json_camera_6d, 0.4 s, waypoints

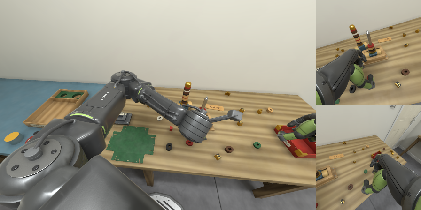R 398 80 375, -20 41 89, 85 -37 37, 30, tips 16 16 107, 16 77 108, 6 44 74, -10 40 66, -22 40 59. L 179 99 489, 39 64 66, 2 71 -71, 30, tips 16 -16 107, 16 -78 107, 6 -43 74, -10 -40 66, -21 -39 60. Base. Head 34 45. Camera 559, 0 -70 -71
{"right": {"position": [0.398, 0.080, 0.375], "rotation": [-0.481, -0.832, 0.275, 0.852, -0.371, 0.369], "gripper": 0.030, "thumb": [0.016, 0.016, 0.107], "index": [0.016, 0.077, 0.108], "middle": [0.006, 0.044, 0.074], "ring": [-0.010, 0.040, 0.066], "little": [-0.022, 0.040, 0.059]}, "left": {"position": [0.179, 0.099, 0.489], "rotation": [0.920, -0.290, -0.262, 0.022, 0.708, -0.706], "gripper": 0.030, "thumb": [0.016, -0.016, 0.107], "index": [0.016, -0.078, 0.107], "middle": [0.006, -0.043, 0.074], "ring": [-0.010, -0.040, 0.066], "little": [-0.021, -0.039, 0.060]}, "base": [0.000, 0.000, 0.000], "head": [0.585, 0.790]}

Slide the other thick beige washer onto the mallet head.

{"right": {"position": [0.399, 0.080, 0.375], "rotation": [-0.481, -0.833, 0.275, 0.852, -0.371, 0.370], "gripper": 0.030, "thumb": [0.015, 0.015, 0.108], "index": [0.016, 0.078, 0.108], "middle": [0.006, 0.044, 0.074], "ring": [-0.010, 0.040, 0.065], "little": [-0.022, 0.040, 0.059]}, "left": {"position": [0.180, 0.099, 0.490], "rotation": [0.921, -0.289, -0.262, 0.022, 0.709, -0.705], "gripper": 0.030, "thumb": [0.016, -0.016, 0.107], "index": [0.016, -0.078, 0.107], "middle": [0.006, -0.043, 0.074], "ring": [-0.010, -0.040, 0.066], "little": [-0.021, -0.039, 0.059]}, "base": [0.015, -0.073, 0.197], "head": [0.583, 0.790]}
